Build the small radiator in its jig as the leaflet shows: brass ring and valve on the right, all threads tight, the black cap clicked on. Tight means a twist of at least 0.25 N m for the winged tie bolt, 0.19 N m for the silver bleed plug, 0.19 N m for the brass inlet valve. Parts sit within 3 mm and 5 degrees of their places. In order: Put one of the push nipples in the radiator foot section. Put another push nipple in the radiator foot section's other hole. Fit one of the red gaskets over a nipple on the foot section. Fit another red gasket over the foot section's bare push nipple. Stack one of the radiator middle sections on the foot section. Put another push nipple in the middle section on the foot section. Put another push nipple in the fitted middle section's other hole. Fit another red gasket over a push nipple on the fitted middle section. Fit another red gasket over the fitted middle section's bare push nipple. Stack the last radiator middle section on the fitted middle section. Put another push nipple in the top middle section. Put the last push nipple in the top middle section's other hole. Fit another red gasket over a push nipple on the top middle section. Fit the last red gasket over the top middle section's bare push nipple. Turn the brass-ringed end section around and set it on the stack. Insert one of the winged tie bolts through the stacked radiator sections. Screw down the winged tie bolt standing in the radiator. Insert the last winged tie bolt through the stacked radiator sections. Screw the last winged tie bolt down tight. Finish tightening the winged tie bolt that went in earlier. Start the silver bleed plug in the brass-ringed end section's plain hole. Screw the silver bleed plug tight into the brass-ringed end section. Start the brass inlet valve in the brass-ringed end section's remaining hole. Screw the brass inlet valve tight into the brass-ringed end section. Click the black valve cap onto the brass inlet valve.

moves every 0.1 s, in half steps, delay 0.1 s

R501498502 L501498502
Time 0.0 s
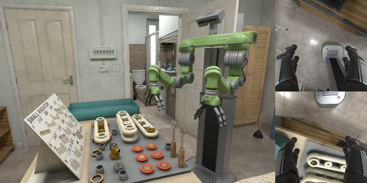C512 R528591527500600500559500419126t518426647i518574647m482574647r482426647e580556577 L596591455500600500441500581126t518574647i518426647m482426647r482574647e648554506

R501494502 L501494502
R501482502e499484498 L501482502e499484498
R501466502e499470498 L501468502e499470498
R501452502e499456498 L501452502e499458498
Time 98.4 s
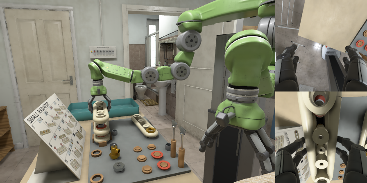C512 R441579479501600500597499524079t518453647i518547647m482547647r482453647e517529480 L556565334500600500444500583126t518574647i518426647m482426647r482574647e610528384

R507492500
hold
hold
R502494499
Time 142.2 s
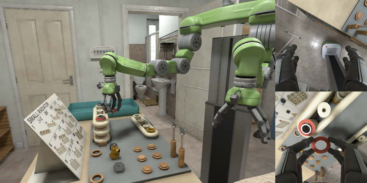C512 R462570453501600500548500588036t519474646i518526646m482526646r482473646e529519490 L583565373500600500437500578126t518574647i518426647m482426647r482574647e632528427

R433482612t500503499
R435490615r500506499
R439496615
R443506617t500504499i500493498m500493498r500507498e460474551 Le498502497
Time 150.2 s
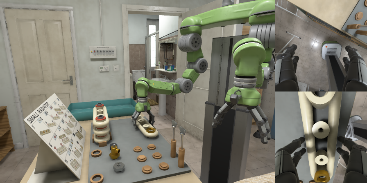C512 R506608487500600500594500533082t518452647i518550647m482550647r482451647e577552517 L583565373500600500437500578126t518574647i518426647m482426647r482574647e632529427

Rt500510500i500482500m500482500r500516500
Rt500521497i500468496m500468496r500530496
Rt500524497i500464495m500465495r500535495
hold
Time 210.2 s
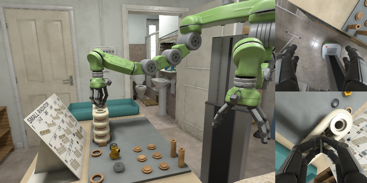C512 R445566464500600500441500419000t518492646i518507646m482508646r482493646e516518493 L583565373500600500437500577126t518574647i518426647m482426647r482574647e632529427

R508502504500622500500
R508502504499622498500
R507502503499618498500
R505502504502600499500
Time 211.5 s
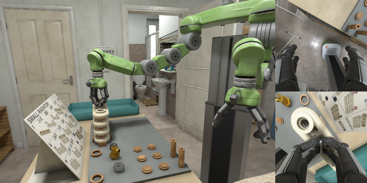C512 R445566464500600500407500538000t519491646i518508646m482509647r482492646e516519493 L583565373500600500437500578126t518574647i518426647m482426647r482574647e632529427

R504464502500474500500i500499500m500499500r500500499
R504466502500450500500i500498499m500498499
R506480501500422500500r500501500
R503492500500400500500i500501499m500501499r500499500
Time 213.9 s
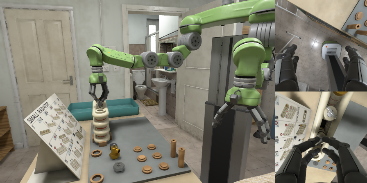C512 R445560464500600499577500564005t519490647i518510646m482510646r482490647e516507493 L583565373500600500437500578126t518574647i518426647m482426647r482574647e632529427

R504518499501462502500
R504528499500490500500
R503524500500520500500
R502516503498544501500
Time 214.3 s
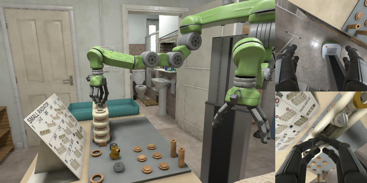C512 R445563464500600500553500585005t519490647i518510646m482510646r482490647e517507493 L583565373500600500437500578126t518574647i518426647m482426647r482574647e632529427

R504506502498574501500
R504500502500600500500
R503496500500612500500
R503498500500616500500
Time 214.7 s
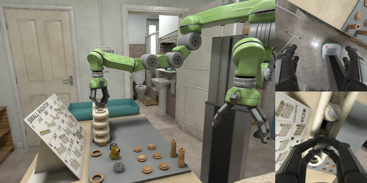C512 R445566464500600500587500550005t519490647i518510646m482510646r482490647e517511493 L583565373500600500437500578126t518574647i518426647m482426647r482574647e632529427

R503498500500616500500
R504498502500616500500
R504498502500616500500
R504498502500614500500
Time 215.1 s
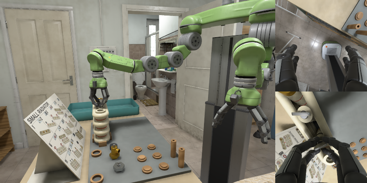C512 R445566464500600500595500470005t519490647i518510646m482510646r482490647e516514493 L583565373500600500437500577126t518574647i518426647m482426647r482574647e632529427

R502498503502616499500
R502498503502616499500r500499500
R504498502500614500500
R504498502500614500500
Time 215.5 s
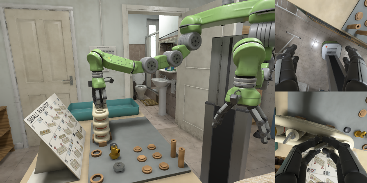C512 R445566464500600500533500405005t519490647i518510646m482510646r482491646e516516493 L583565373500600500437500578126t518574647i518426647m482426647r482574647e632529427

R505498504500616500500
R504498502500616500500
R506498501500616500500r500497500
R506496501501616502500r500497501
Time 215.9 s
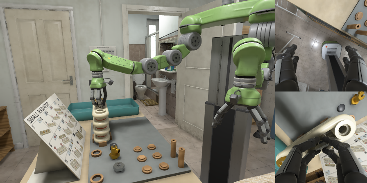C512 R445566464501600500462500408005t519490647i518511646m482510646r482491646e515517493 L583565373500600500437500578126t518574647i518426647m482426647r482574647e632529427

R506498501501614502500
R503498500500614500500
R504498499500616500500
R505498497500612500500
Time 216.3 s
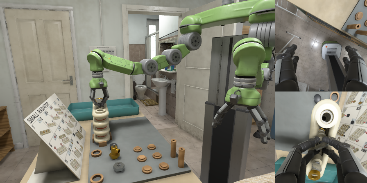C512 R445566464500600500406501465005t519490647i518511646m482510646r482489647e515518493 L583565373500600500437500578126t518574647i518426647m482426647r482574647e632529427

R505498497498594501500
R505498497498570501500
R505498497500538500500
Rr500499500
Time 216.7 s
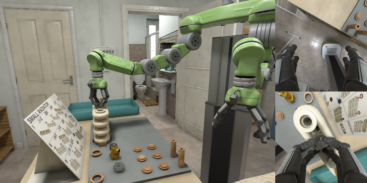C512 R445566464500600500405500532005t519490647i518511646m482510646r482489647e515518492 L583565374500600500437500578126t518574647i518426647m482426647r482574647e632529427

R504498499501502502500r500499500
Rr500499500
Rr500500501
hold
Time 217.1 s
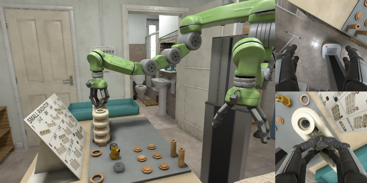C512 R445566464500600500407500537005t519490647i518511646m482510646r482489646e516518492 L583565373500600500437500578126t518574647i518426647m482426647r482574647e632529427

R503492500500494500500
R502478503500478500500
R502468506500454500500r500500499
R502466506500426500500
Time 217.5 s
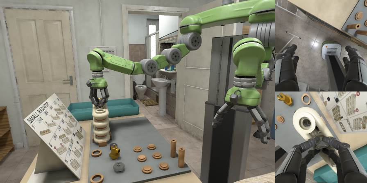C512 R445565464500600500405500531005t519490647i518511646m482510646r482489648e515518492 L583565373500600500437500578126t518574647i518426647m482426647r482574647e632529427

R503476505500402500500
R504486502500390500500
R504494502500384500500
R503496500500384500500
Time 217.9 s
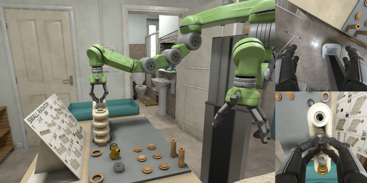C512 R445560464500600500409500458005t519490647i518511646m482510646r482489646e515515492 L583565373500600500437500577126t518574647i518426647m482426647r482574647e632529427

R503498500500384500500
R503498500500382500500
R506498501500384500500
R506498501500384500500
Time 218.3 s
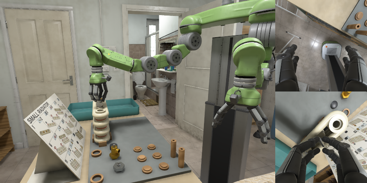C512 R444560464500600500460500408005t519490647i518511646m482510646r482489646e515514492 L583565373500600500437500578126t518574647i518426647m482426647r482574647e632529427

R504498502500382500500
R504498502500382500500
R504498502501384502500
R503498500501384502500
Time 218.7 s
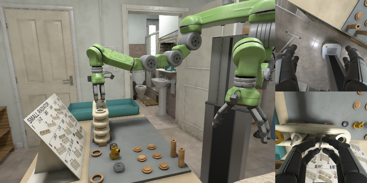C512 R445560464500600500551500414005t519490647i518511646m482510646r482489646e516512493 L583565373500600500437500578126t518574647i518426647m482426647r482574647e632529427

R504496499500384500500
R504498499500384500500
R504498502500384500500
R504498502500384500500
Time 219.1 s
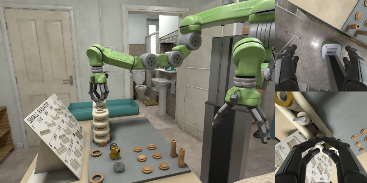C512 R445560464500600500596500470005t519490647i518511646m482510646r482489646e516509493 L583565373500600500437500578126t518574647i518426647m482426647r482574647e632529427

R504496502500382500500
R504498502500382500500
R503498500498384501500
R503498500498384501500
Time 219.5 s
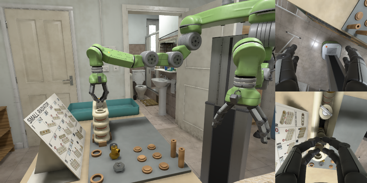C512 R445560464500600500580500560005t519490647i518511646m482510646r482489646e516505493 L583565373500600500437500578126t518574647i518426647m482426647r482574647e632529427

R504498502500384500500e498490497
R504498502500382500500
R503498500500382500500e499498498
R503496500498384501500
